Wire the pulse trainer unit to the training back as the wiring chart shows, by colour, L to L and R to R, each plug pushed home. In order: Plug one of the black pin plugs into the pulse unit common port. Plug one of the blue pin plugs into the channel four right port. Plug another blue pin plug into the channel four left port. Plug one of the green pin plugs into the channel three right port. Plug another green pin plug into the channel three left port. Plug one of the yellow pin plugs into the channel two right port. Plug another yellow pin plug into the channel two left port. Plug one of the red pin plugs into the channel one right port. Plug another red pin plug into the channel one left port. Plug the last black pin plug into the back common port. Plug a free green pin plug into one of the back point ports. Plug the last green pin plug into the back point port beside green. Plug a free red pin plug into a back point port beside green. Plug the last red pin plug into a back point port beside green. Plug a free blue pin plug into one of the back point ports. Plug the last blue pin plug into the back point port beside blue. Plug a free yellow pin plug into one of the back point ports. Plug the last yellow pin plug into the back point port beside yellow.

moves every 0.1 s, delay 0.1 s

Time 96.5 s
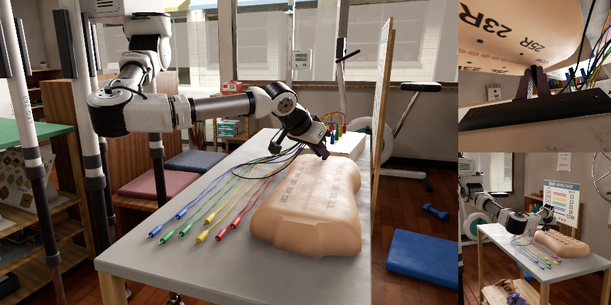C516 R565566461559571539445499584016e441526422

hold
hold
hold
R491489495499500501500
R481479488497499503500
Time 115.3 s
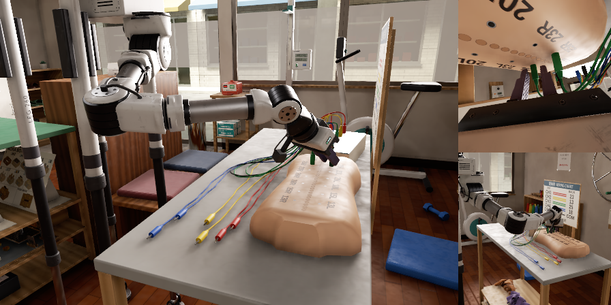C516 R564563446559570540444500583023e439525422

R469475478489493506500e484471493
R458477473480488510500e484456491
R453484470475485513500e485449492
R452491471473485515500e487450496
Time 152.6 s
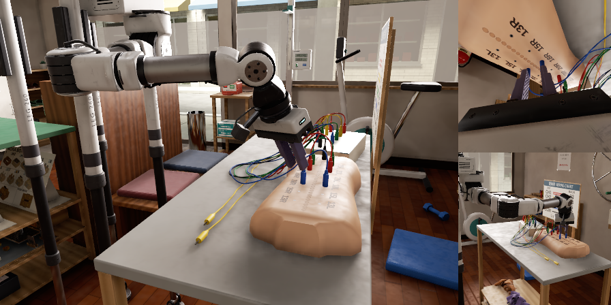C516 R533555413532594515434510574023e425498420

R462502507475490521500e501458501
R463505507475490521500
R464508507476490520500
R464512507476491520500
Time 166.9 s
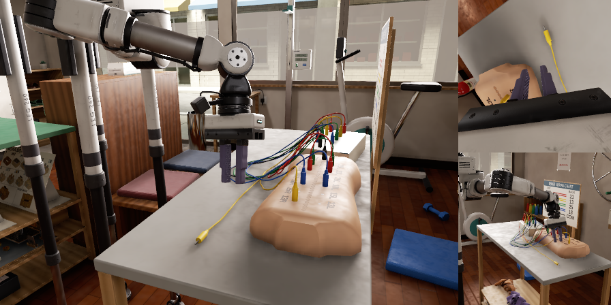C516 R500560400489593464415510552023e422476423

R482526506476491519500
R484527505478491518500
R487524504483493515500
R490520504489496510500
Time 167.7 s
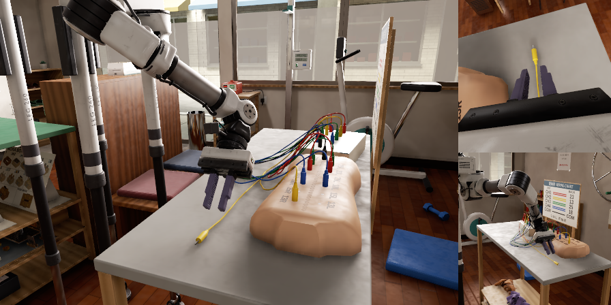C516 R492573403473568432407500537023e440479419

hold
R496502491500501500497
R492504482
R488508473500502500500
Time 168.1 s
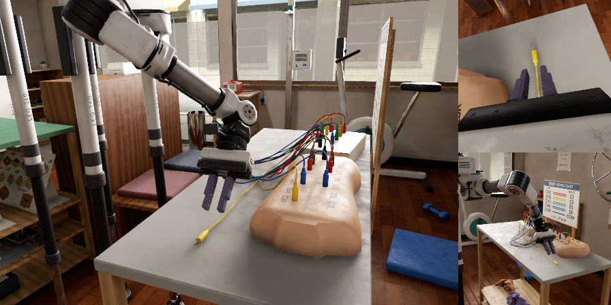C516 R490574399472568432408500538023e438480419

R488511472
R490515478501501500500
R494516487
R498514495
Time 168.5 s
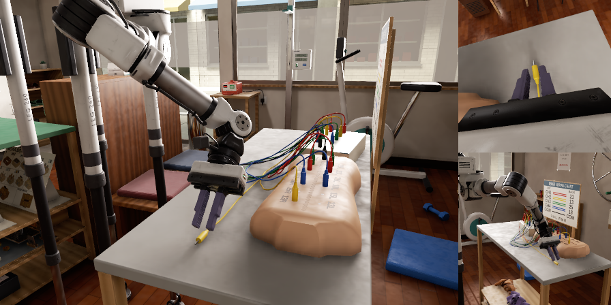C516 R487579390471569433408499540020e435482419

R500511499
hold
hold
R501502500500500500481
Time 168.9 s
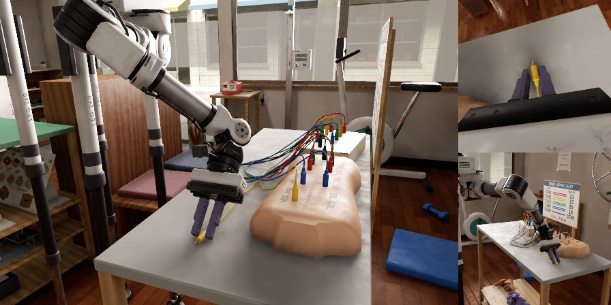C516 R486581390471568433408500540019e435484419

hold
hold
hold
hold
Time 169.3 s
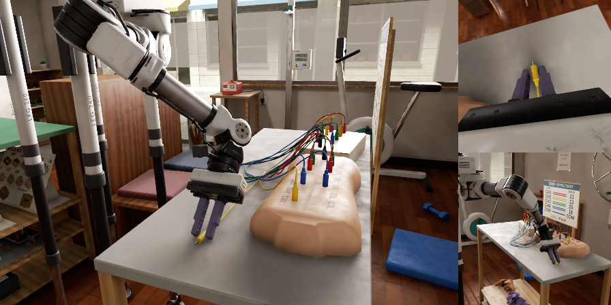C516 R487581390471568433408500540011e436484419

hold
hold
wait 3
R501488500504502497500
R504474500509504493500
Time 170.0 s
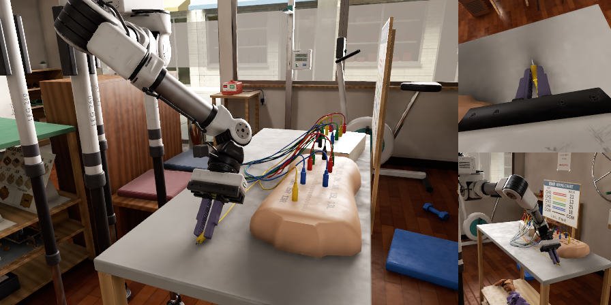C516 R487581390471570434408500540011e435483419

R509457499516506487500
R515451500522508482500
R525453500525510478500
R534462500527511477500
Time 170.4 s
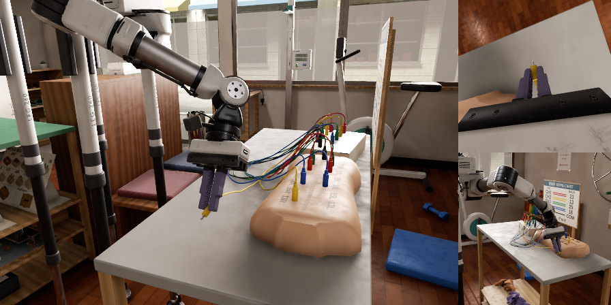C516 R492563390484589458414508551011e421473424

R541474499527510477500
R545482499527510478500
R547490500527510478500
R549495500527510478500
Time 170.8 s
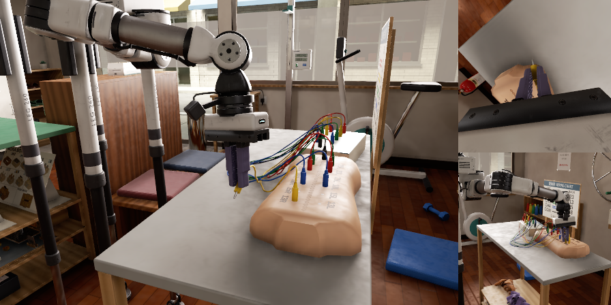C516 R510554390510599495426511566011e420482422

R550499501527510477500
R552501502526510477500
R553504504526510478500
R553507507524510480500
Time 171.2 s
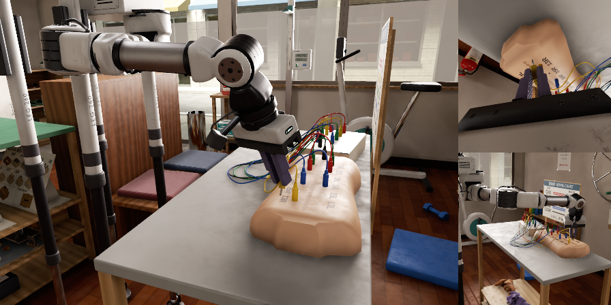C516 R530555391541587526438505578011e427500419

R544511511519508484500
R531512512512505490500
R516509509505502495500
hold
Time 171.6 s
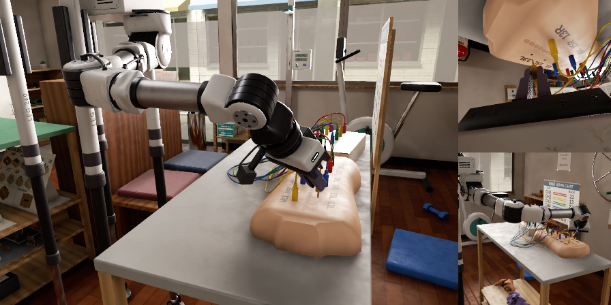C516 R544559395557573538445499583011e434512420

hold
hold
hold
R499504499501500500500
R498507499501499500500
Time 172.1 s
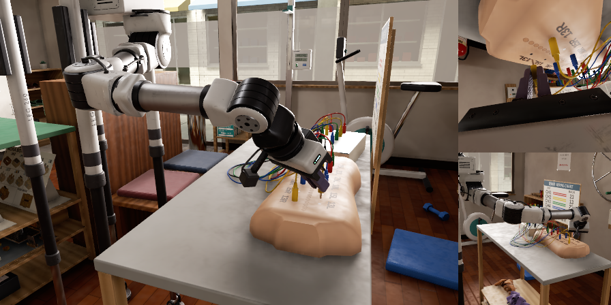C516 R544560395557573539445499583011e434512420

R499508499501499500500
R500506500
R500504500
R500504500
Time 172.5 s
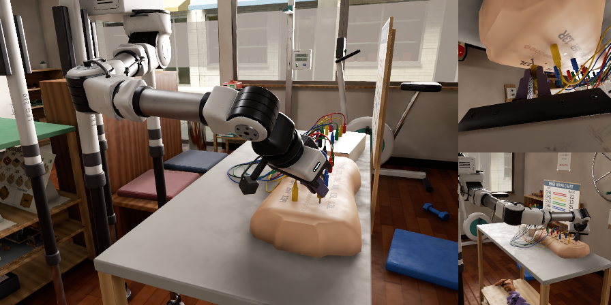C516 R543562395557572540444499583011e434514420

R500505500
R500506500
hold
hold
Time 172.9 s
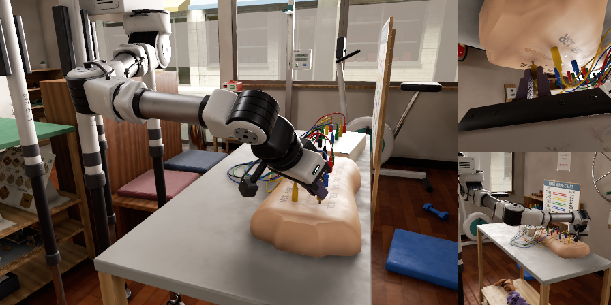C516 R543563395557572540444499583011e434515420

hold
hold
R500505500
R500509500
R500511500
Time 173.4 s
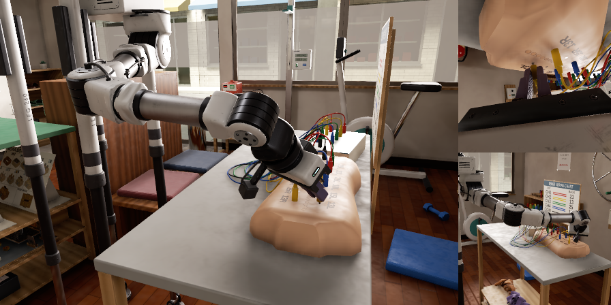C516 R543564395557572540444499583011e434515420

R500512500
R500508500
R500501500
R500500500
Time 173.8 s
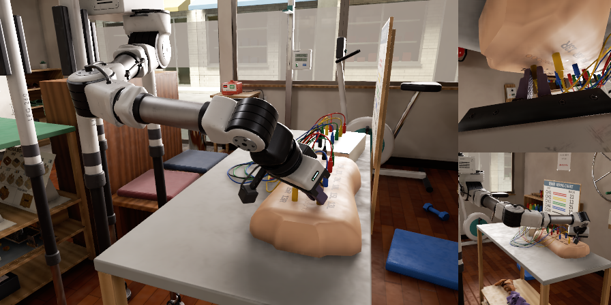C516 R543565395557572540444499583011e434516421

hold
hold
R500500500500500500512
hold
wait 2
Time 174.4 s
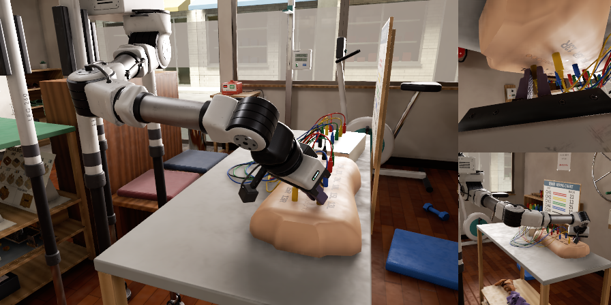C516 R543565395557572540444499583012e434516420

hold
hold
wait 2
R493490495
R485479489
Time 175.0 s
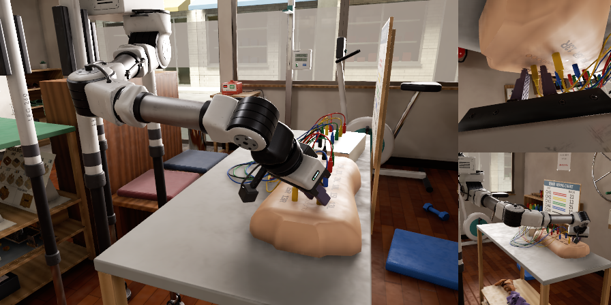C516 R542563394557572540444499583023e434515420

R476467483
R472461480
R471456479e486481499
R472457479500500500514
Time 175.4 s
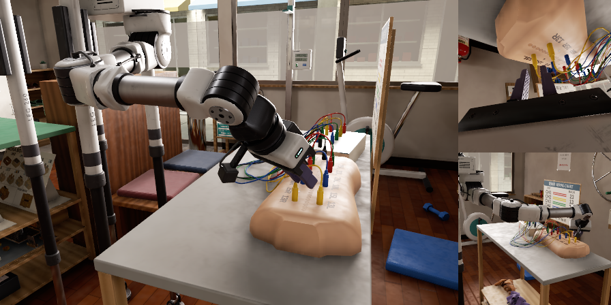C516 R532549387557572539444499583023e428508420

R478464484
R483473488
R491485494
hold
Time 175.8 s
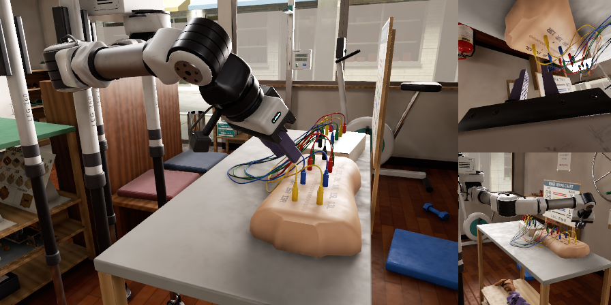C516 R525537382557572539444499583037e425502420

hold
hold
hold
hold
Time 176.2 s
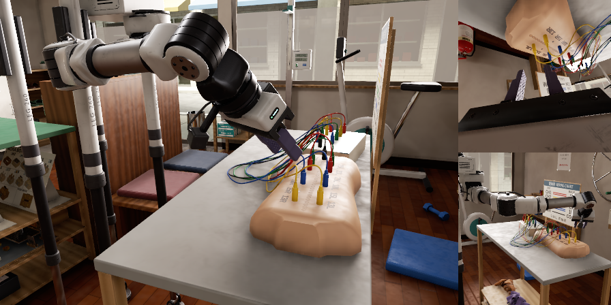C516 R525537382557572539444499583037e425502420

hold
hold
hold
hold
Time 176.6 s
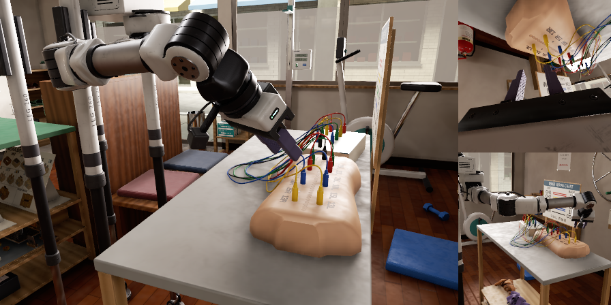C516 R525537382557572539444499583037e425502420

done
